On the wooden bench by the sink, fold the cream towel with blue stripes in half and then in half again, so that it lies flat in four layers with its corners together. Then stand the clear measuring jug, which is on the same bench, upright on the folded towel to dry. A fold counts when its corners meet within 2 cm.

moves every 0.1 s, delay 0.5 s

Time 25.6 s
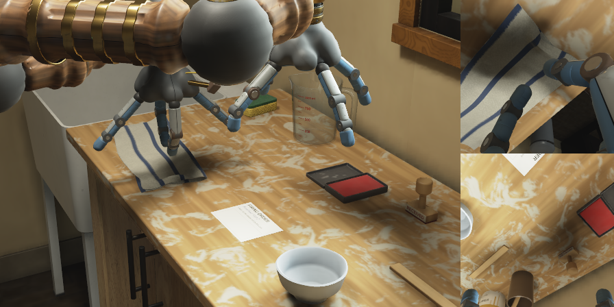C524 R535630574500600500588500547195t500364659i638500662m500638662r362500662e502564476 L470664623500600501533501406028t500524679i646500658m500476679r354500657e408598539

L498517499499500499500t500505500m500496500
L498533498
L498533499
L498525499
L498518500
L499512500
L498506500
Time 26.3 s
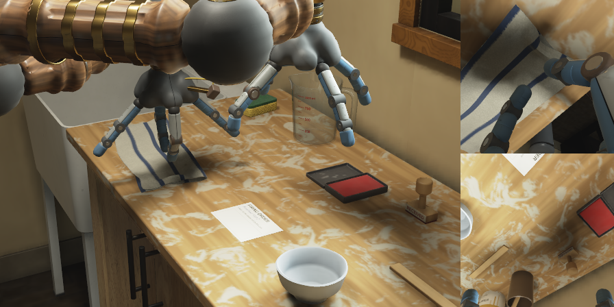C524 R535630574500600500588500547195t500364659i638500662m500638662r362500662e502564476 L470669623500600500533500406031t500526679i646500658m500475679r354500657e408600539

L498502500499500500500
L499502500m500498501
hold
Lm500497501
hold
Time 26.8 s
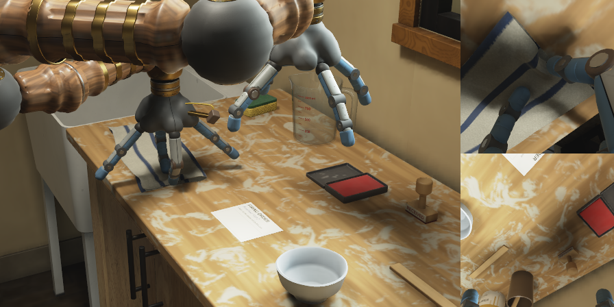C524 R535630574500600500588500547195t500364659i638500662m500638662r362500662e502564476 L470680623500600500533500406035t500528679i646500658m500473678r354500657e405607540

Lm500497501
L499501500
Lt500501500m500497502
hold
Lm500496502
Lt500497500m500500502
Lt500495500m500503501
hold
Lt500495500m500504500
Lt500495500m500504500
Lt500495500m500504501
